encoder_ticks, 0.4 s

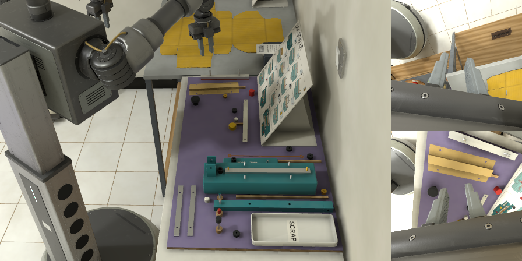R joints 108 7 -127 76 -64 25 93, 600 -143 990, 0 -6 -100, 91 -41 3, 28. L joints -60 143 41 107 -55 14 70, 505 340 989, 1 0 -100, 99 11 1, 28. Torso joints 767. Base. Camera -633 -1180 1973, 56 51 -65, 64 -77 -6
3281,2124,607,2914,1323,2329,3104,28,1370,3671,2509,3269,1422,2210,2849,28,767,0,0,2048

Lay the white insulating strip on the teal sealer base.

3280,2126,606,2912,1323,2330,3101,28,1368,3675,2510,3264,1422,2212,2850,28,766,2,0,1910
